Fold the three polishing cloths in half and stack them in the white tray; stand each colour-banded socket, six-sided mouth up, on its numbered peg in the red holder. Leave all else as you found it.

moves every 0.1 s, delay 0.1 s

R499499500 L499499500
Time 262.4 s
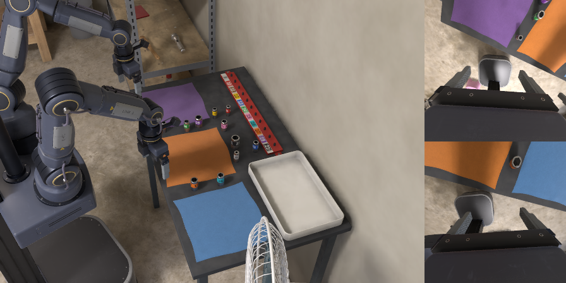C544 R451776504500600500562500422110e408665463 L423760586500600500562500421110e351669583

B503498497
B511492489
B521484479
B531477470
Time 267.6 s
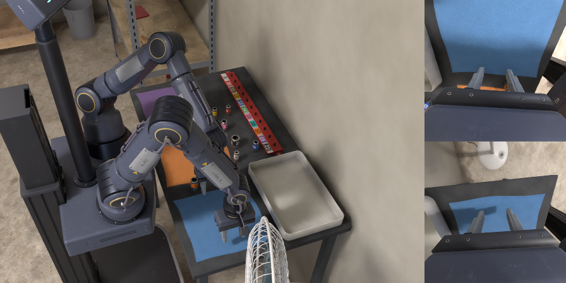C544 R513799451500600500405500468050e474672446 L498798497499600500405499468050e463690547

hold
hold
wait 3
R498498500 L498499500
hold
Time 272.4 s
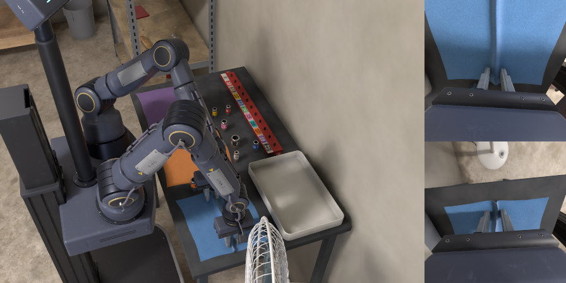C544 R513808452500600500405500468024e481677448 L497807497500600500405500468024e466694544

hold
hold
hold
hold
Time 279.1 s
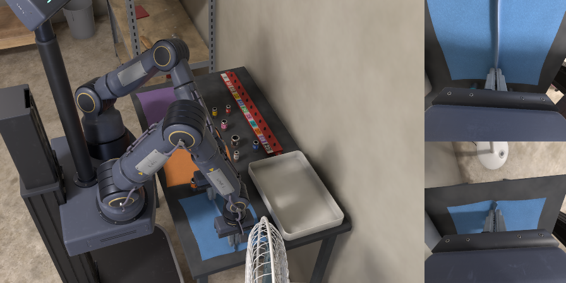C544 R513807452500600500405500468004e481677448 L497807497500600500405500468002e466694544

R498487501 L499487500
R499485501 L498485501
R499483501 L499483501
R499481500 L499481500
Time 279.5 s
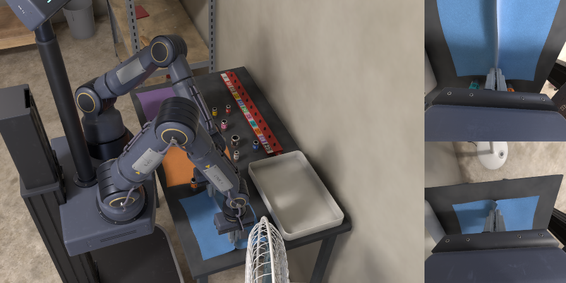C544 R513802452500600500405500468002e476674447 L497802497500600500405500468002e464691546

R499479500 L499479500
R499477501 L499477500
R499474501 L499474501
R499472500 L499472501
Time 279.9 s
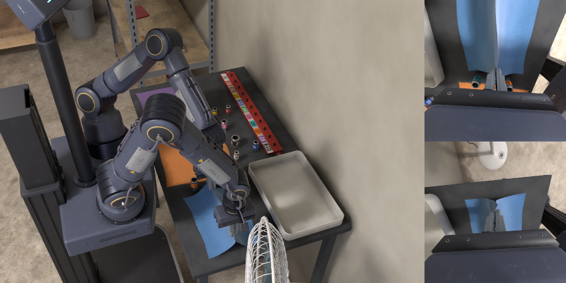C544 R513793452500600500405500468002e468670445 L497793497500600500405500468002e460687548

R499470500 L499470500
R499468501 L499468501
R501466502 L501467502
R505467503 L505468503
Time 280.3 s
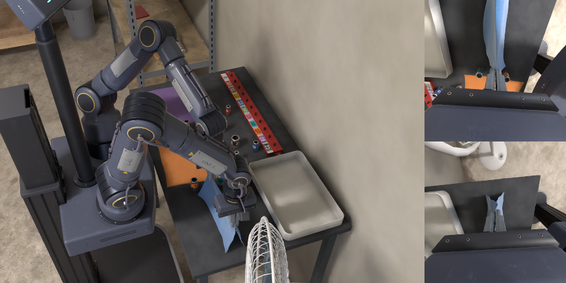C544 R513780452500600500405500468002e458666442 L497780497500600500405500468002e456682551

R513473506 L514473506
R521479509 L521479510
R527487512501500499500 L527488512501500499500
R529494513501500497500 L529495513501500497500
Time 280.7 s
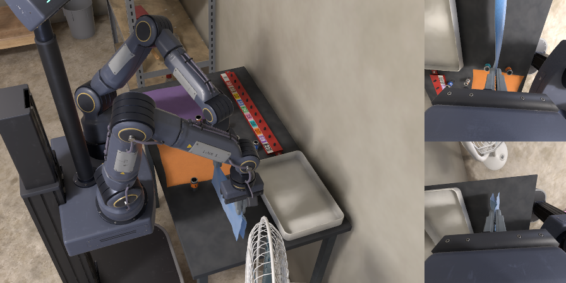C544 R519768454500600500405500468002e455665441 L503767499500600500405500468002e454680554

R529498512501500495500 L530499513501500496500
R530499513502500494500 L531499514502500494500
R531500513502500493500 L531499513502500493500
R531499514502500493500 L531499513502500494500
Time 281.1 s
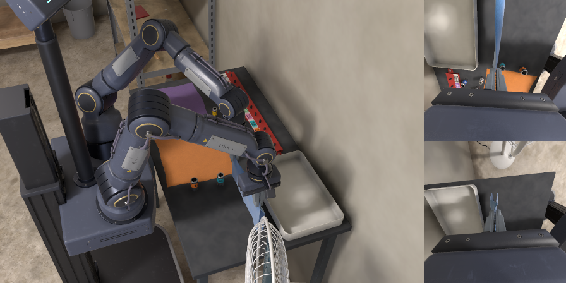C544 R532766459505600502405506468002e463667446 L517767505505600502405506468002e458684554

R531499514502500494500 L531500514502500494500
R530500513502500494500 L531500513502500493500
R531500512502500493500 L531500513502500493500
R531500512502500493500 L530501513502500494500
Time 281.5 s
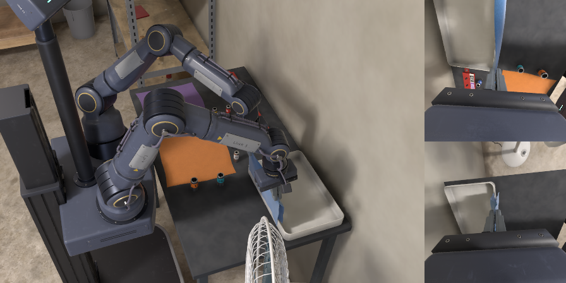C544 R547767465514599505406515468002e471670450 L531767510514599505406515469002e462688553

R531501513502500494500e519511505 L531502513502500494500
R531502513502500494500 L531502512502500494500
R530502511502500494500 L531502512502500493500
R529502511502500494500 L529503512502500494500
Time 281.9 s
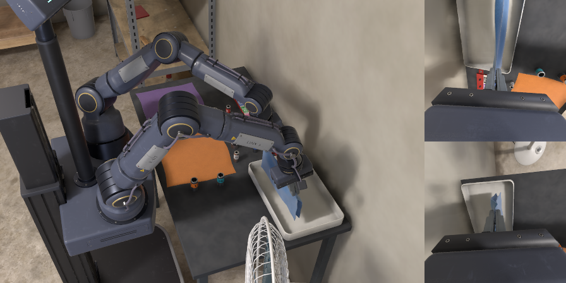C544 R561767470522597508408524469002e478674452 L545768516522597508408524469002e466693551

R527503511502500494500 L527503511502500494500
R526503510501500494500 L526503510502500494500
R523502509501500495500 L523502509501500495500
R521502509502500495500 L521502509501500496500
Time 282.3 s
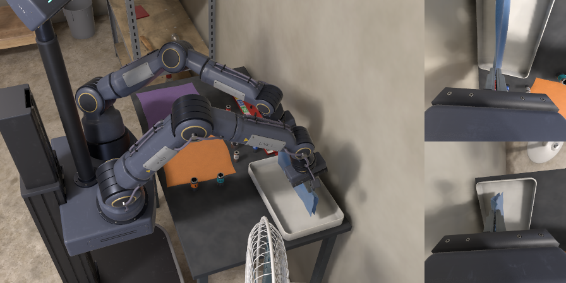C544 R573769475530595510410532470002e486679456 L558769520530595511410532470002e471700549

R519502508502500495500 L519502508501500496500
R517501506501500496500 L517502507501500496500
R515501506501500497500 L515501506501500496500
R513501506501500497500 L513501506501500497500
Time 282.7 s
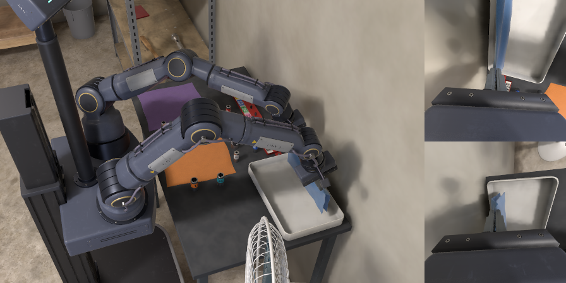C544 R583770478536593512412538471002e490684458 L567770523535593512412537471002e474707547

R510500505 L510501505501500497500
R508500504500500498500 L508501504
R506500503500500498500 L506500503500500498500
R505499502500500498500 L504500502
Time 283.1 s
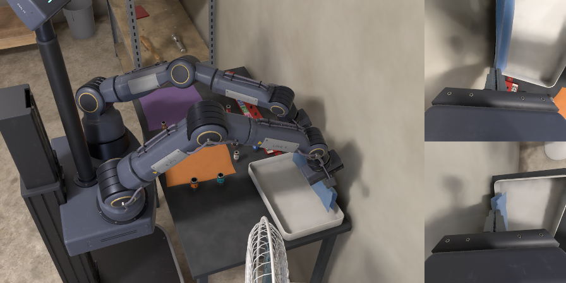C544 R588771480538591513413541471002e494687459 L572771525539591513413541471002e476712546

L502499502
R499499501
hold
L498499500501500499500
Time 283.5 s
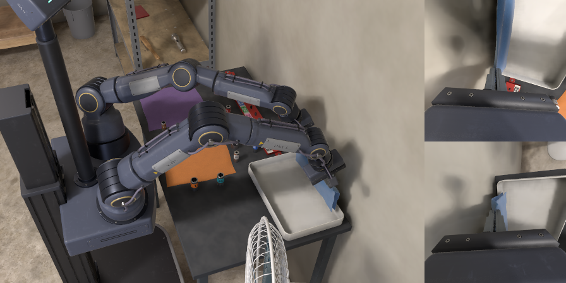C544 R589771481540591513414542471002e494688459 L574772526540591513414542471002e477714545

hold
hold
L498499501
hold
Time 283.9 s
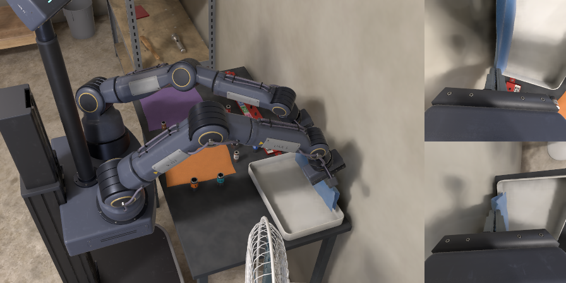C544 R589771481540591513414542471002e494688459 L574772526540591514414542471002e477713545

hold
hold
hold
hold
R498501500 L498501501
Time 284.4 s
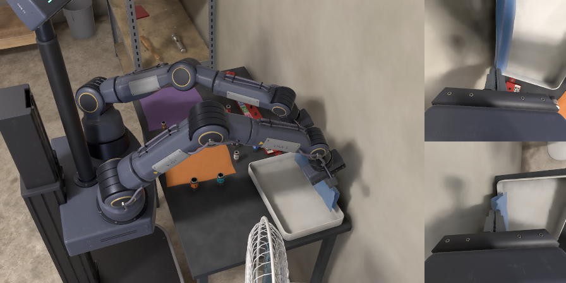C544 R589771481540591513414542471002e494688459 L574772526540591514414542471002e477713545

R498504500501500499500 L498504500
R497508500501500498500 L497508500500500498500
R497510499 L496511500
R496513499500500497500 L495513500501500497500
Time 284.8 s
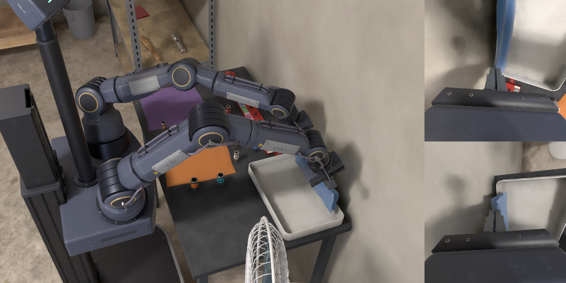C544 R589774480541590514414543471002e494688459 L574774526541590514414543471002e476712546

R495514499501500497500 L494514499501500497500
R492514498501500497500 L491513497501500497500
R490512497501500497500 L490512497
R488511497501500497500 L488511497501500498500e498494503
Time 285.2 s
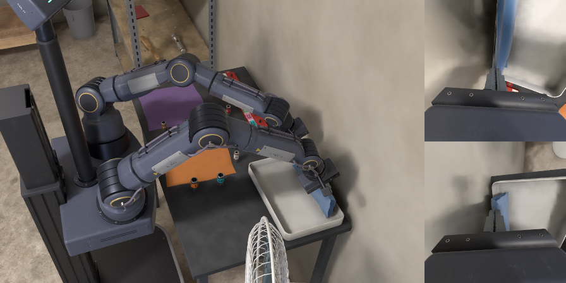C544 R587780480544589515416547472002e494688458 L572780525544588515416547472002e475709546

R487510497 L487511497501500497500e497493503
R487510497501500498500 L487511497501500497500e495492499
R487510496501500497500 L487510497500500497500
R487509496501500497500 L487509497500500498500
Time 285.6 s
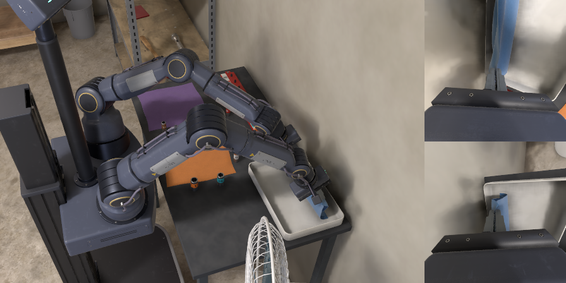C544 R582785478547587516418550473002e493687455 L567786523548586516418550473002e473705547

R487510497501500497500 L487510497501500498500
R488510497500500497500 L488510497501500497500
R488510497500500498500 L487511497501500497500
R487510496501500498500 L487510497501500498500
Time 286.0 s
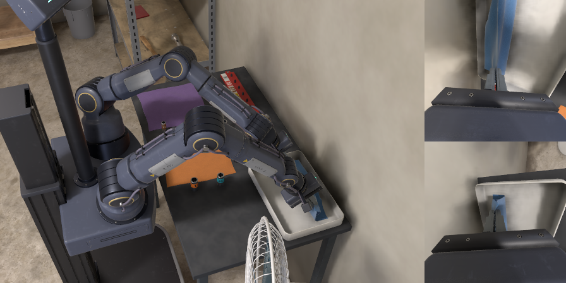C544 R577790476551584517420554473002e492686453 L562790522551585517420553473002e471702544

R487511496501500497500 L487510496501500498500
R488511497501500497500 L488511496501500497500
R488511497501500498500 L488511497501500497500
R488511497501500498500 L488510497501500498500
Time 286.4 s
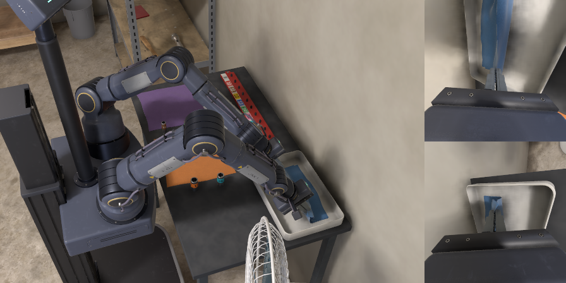C544 R572795474554582518422557474002e492686450 L557795520554582518422557474002e469700539

R488510497501500497500 L488510497501500498500
R489508498 L489509498501499498500
R491507498500500498500 L491507498500500498500
R493506499 L492506499500500498500
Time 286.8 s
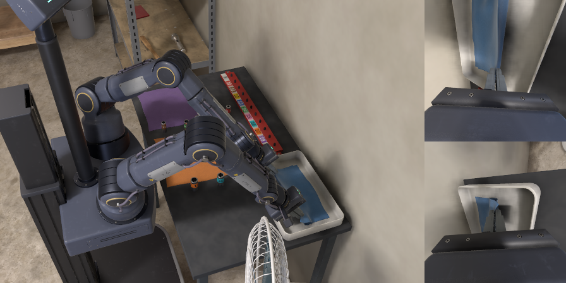C544 R568800473556580519424560475002e493688447 L552800518556580519424560474002e467700533

R494505499500500499500 L494505499
R495503499501500499500 L495503499501500499500
R496502499 L496502499
R497500500500500499500 L497501500500500499500
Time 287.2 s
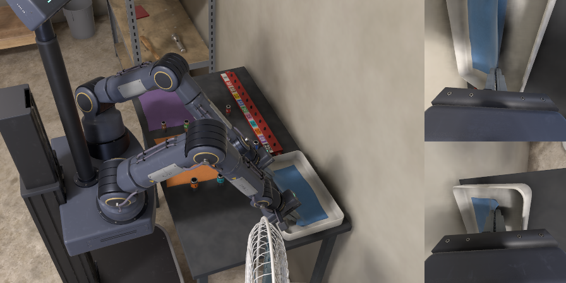C544 R565803472558579520425561475002e493689445 L550803518558579520425561475002e466700529

hold
hold
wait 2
R499499500500500500516 L499499500500500500516
hold
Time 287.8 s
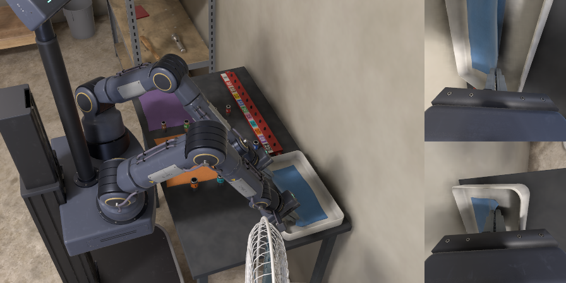C544 R565803472558579520425562475002e493689445 L549803517558579520425562475002e465700529

hold
hold
hold
hold
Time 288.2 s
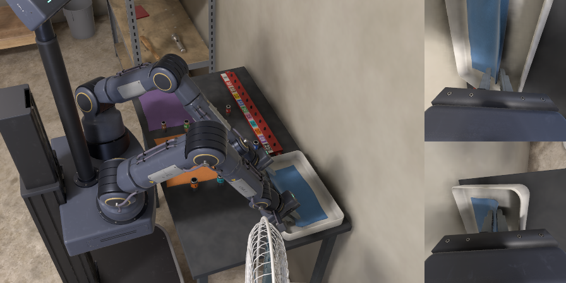C544 R565803472558579520425561475016e493689444 L549803517558579520425561475018e466700529

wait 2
R499498500 L498498501
R497496500 L497496500
R495493499 L495493499
R493491499 L493491498
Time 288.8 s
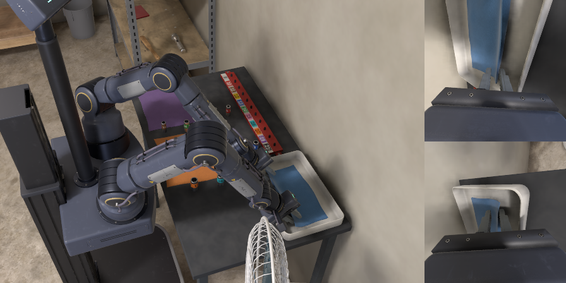C544 R564802472558579520425561475018e493689444 L549803517558579520425561475018e465700529

R491488498 L491488498
R488485497 L489485497
R487483497500500500504 L487483497500500500504
R486482499499500501500 L486482498499500501500
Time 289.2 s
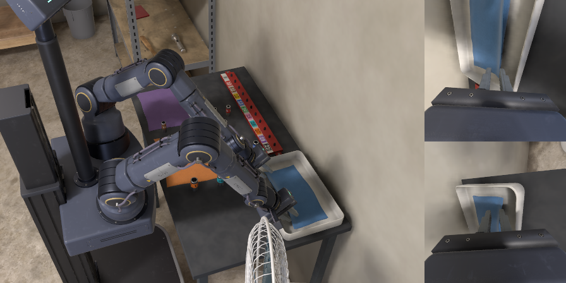C544 R561798471558579520425562475018e488684443 L546798516558579520425562475018e462695529

R486481500499500503512 L485481500499500503512
R486481502498500506500 L486482503498500506500
R486481503497500508509 L486482503497500508513
R486481505497500508500 L486481504497500508500
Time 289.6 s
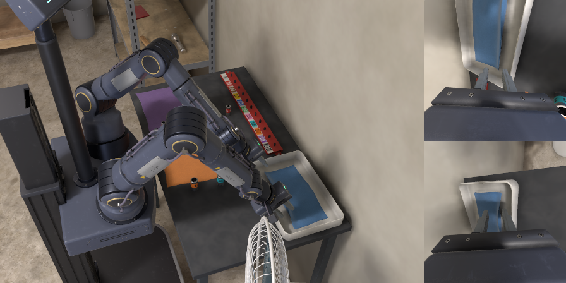C544 R555790470554582518422557474030e481677445 L540790516555582518422558474030e458688534

R487481504498500507507 L486481504498500508507
R487481504498500507500 L486482504498500508500
R488484503497500507505 L488485504498500506505
R491488503498500505500 L491489504498500504500
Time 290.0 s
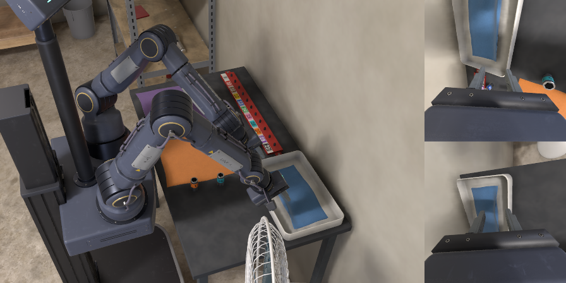C544 R550782472545588515416547472046e473671451 L534782517544588515416547472045e457683545

R494493502499500503500 L495493502499500503500
hold
hold
L498500501
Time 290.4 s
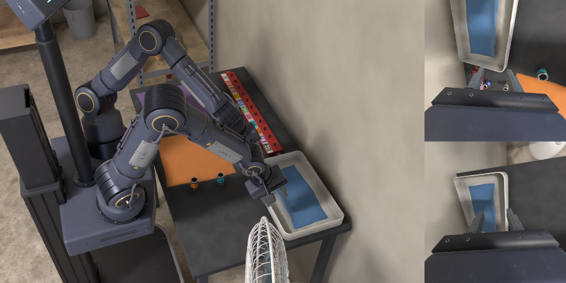C544 R547779473540591514414542471051e470669453 L532779518540591514414542471050e456682548

hold
hold
R496499503 L496499503499500501500
R492499507500500501500e498499501 L492499506
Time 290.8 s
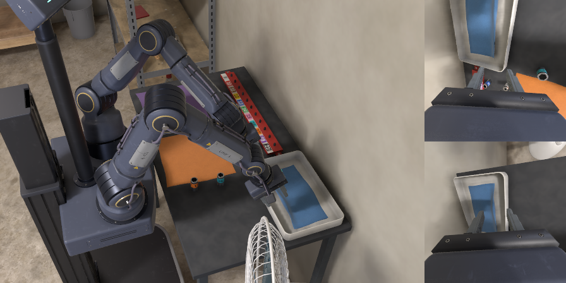C544 R547779473540591514414542471051e470669453 L532779518540591514414542471050e456682548

R487499511499501503500e497498505 L488499511499500502500
R483499514499501504500 L484499514499500503500
R479499518499500504500 L480499518499501504500
R476499520498501505500 L477500521499501505500
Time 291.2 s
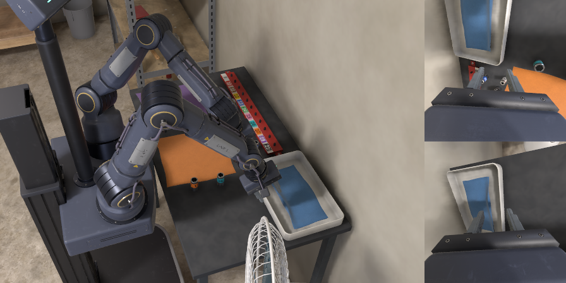C544 R541779478536593512412538471051e468668455 L526779523536592512412538471050e453679553

R474499522498501505500 L475499522498501506500
R473499522498501505500 L474499523498501506500
R473500522498501506500 L474499523498501506500
R474500522498500506500 L474500522498500506500
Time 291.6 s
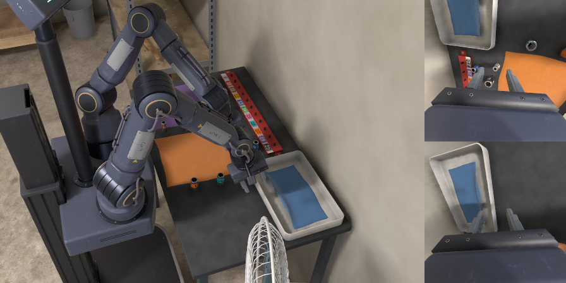C544 R530779487529595509409530471051e464666461 L515779533529595509409530471050e448676562

R473500522499500506500 L475500522499500506500
R473499521499501505500 L475499522499501506500
R474499521498501505500 L475499522498501505500
R474499522498501506500 L474500522498501505500
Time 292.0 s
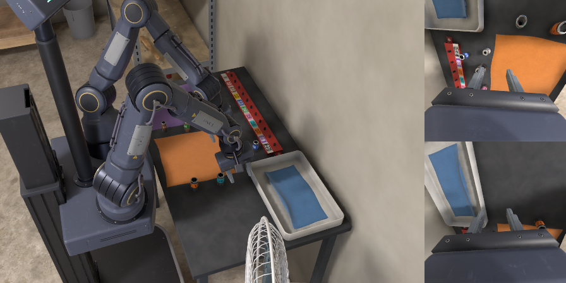C544 R519779496521598506407522472051e460665466 L505779542520598507406521472050e442673571

R474499522499501506500 L474500522498501506500
R473499521499500506500 L474500522498500506500
R473500521498500506500 L475499523499500506500
R474500522498501506500 L475499522499501506500
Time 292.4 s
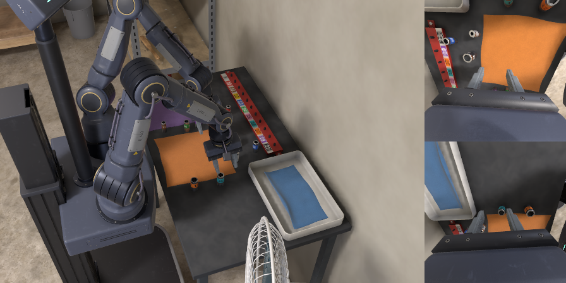C544 R508779506512599504405512472051e457664471 L494779552512599503405513472050e435671579

R474499522499501506500 L475500522498501506500
R473499521499501505500 L475500522498501506500
R473502521499501505500 L474502522499501505500
R475505521499500505500 L475505521499501505500
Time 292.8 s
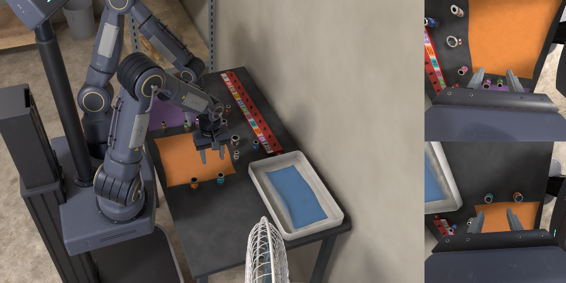C544 R496779515504600501404504473051e455664476 L483779562504600501404504473050e427670585

R479513517499500503500 L480513517
R483521514 L484521514
R489525508 L489525508
R494527503 L494527503
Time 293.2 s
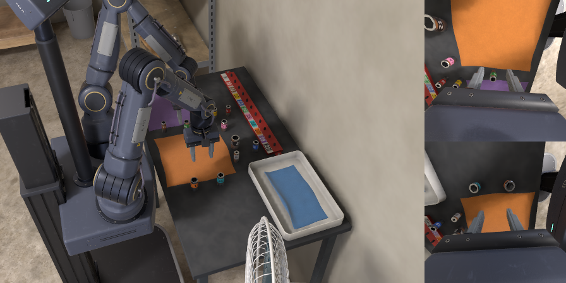C544 R488786523500600499404500474051e454666484 L475786569500600500403500474050e424670589

R498526500 L498526500
R499523499 L499523499
R499521499 L500520499
R500519499 L500519500
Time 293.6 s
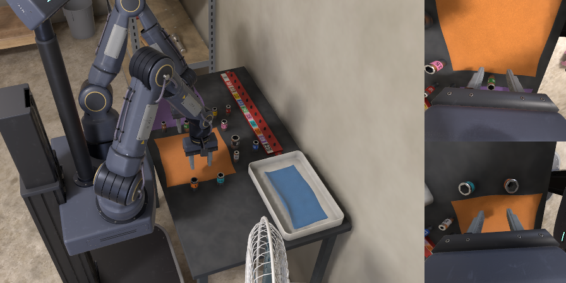C544 R487797523500600500404500474051e459671493 L474798570500600500403500474050e433674589

R500517499 L499517500
R499515500 L499514499
R499512500 L499511499
R499509499 L499509499
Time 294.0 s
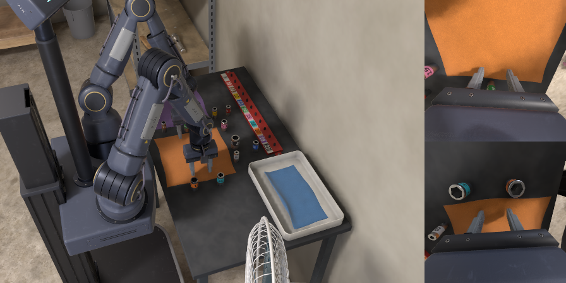C544 R487805523500600500404500474051e463675498 L474805570500600500403500474050e440677588

R499507499 L499507499
R499506499 L500505499
L500503500
hold
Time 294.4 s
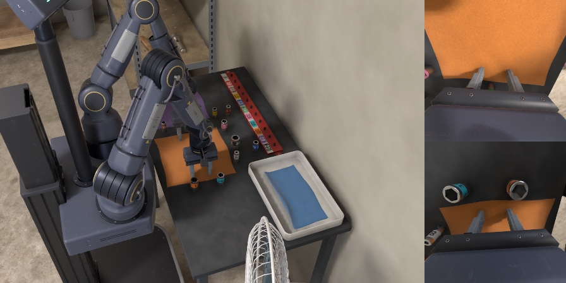C544 R487808523500600500404500474051e465677501 L474807570500600500403500474050e443679588

R500501500500500500490 L500502500500500500490
R500501500500500500490 L500502500500500500490
R500501500500500500490 L500502500500500500490
R500501499500500500494
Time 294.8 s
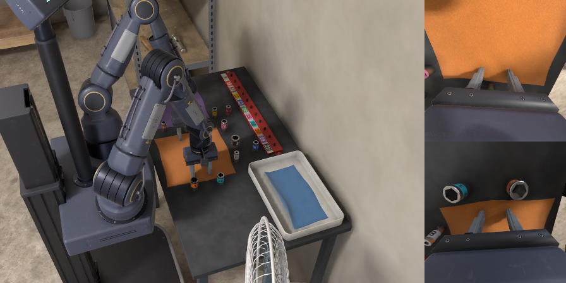C544 R487808523500600500404500474042e465677501 L474807570500600500403500474050e443679588

R499501499500500500503 L499502499500500500497
hold
hold
R500501499501500500492 L499502500499500500496
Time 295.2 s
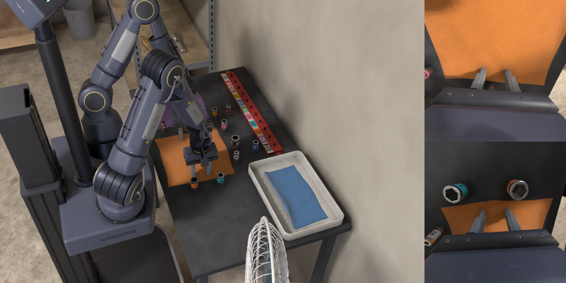C544 R487808523500600499404500474044e465677501 L474807570500600500403500474041e443679587

hold
hold
hold
R499502500500500500494 L499502499500499500492
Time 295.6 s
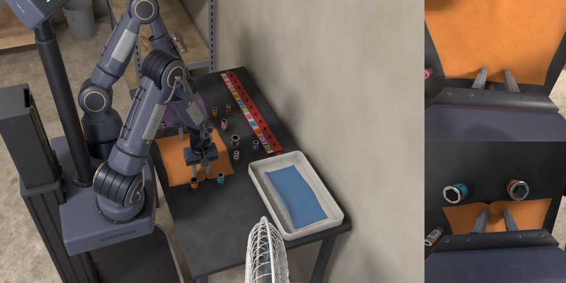C544 R487808523500600500404500474036e465677500 L474807570500600500403500474038e443679588

hold
R499501499500500500493 L499502500500500500494
hold
R500502499500500500494 L499502500500500500493
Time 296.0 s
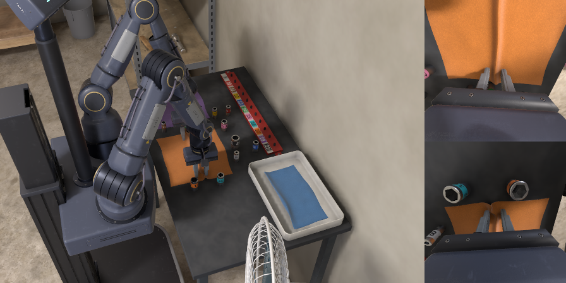C544 R487808523500600500404500474025e465677500 L474807570500600500404500474025e443679588

hold
hold
R499501499500500499493 L499502500500500500493
hold
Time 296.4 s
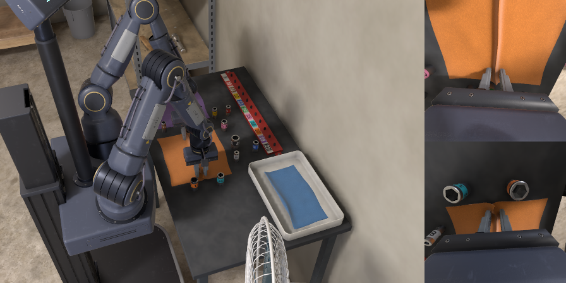C544 R487808523500600500404500474013e465677500 L474807570500600500404500474013e443679588

R499502499500500500500
hold
R499501499500500500494 L499502500500500500494
R499501499500500500494 L499502500500500500494
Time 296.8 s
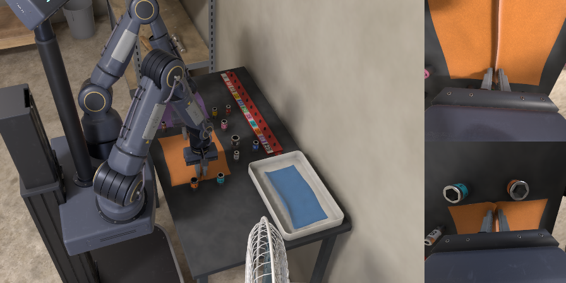C544 R487808523500600500404500474006e465677500 L474807570500600500404500474006e443679588

L499502499500500500495
hold
hold
hold
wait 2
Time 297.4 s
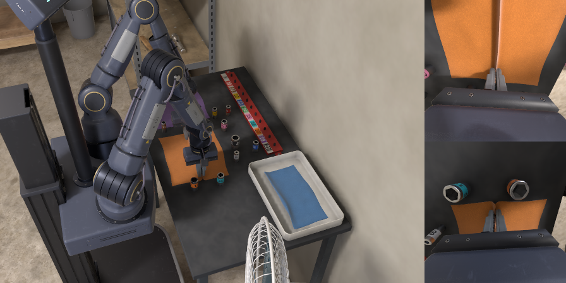C544 R487808523500600500404500473004e465677500 L474807570500600500404500474002e443679588

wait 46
R499499499 L499500500
R499496499 L499497500
R500493499500500500495 L499493499
R500490498 L499490499
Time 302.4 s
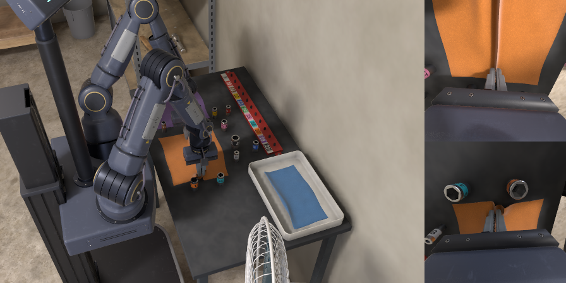C544 R487807523500600500404500473004e464677500 L474807570500600500404500474002e443679588

R499487498 L499487499
R499485499 L499485500
R499483499e494492488 L499483500
R500482499 L500482499
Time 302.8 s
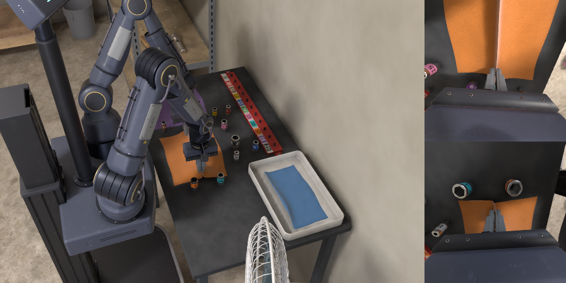C544 R487801523500600500404500473002e462673496 L474801570501600500404500474002e438676589

R500479499 L499479499
R499476499 L499476500
R499474499 L499474500
R500472499 L500472499
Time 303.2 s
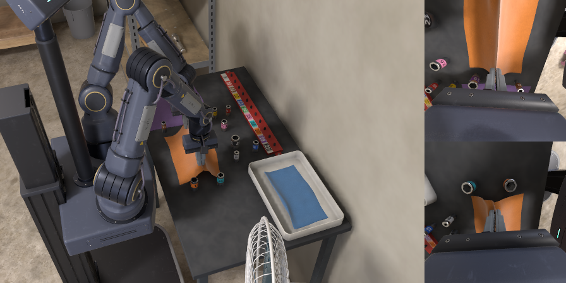C544 R487791523500600500404500473002e458669490 L474791570501600500404500474002e429672589

R500470499 L500470499
R499468498 L500468499
R500467498 L500466499
R501466498 L501466498
